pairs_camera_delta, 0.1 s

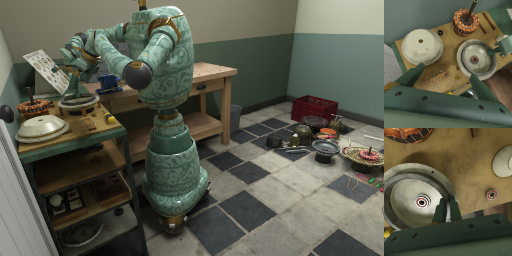R -605 -177 1245, -2 91 42, -46 -38 81, 11. L -482 -190 1005, -54 74 41, 11 -43 90, 110. Base. Camera 1237, -5 -91 -42

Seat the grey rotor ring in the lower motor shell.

R: position x=+0 y=+2 z=+0 grip=+10 | L: position x=-4 y=+0 z=+6 grip=-40 | base forward=+0 left=+0 turn_left=+0.0
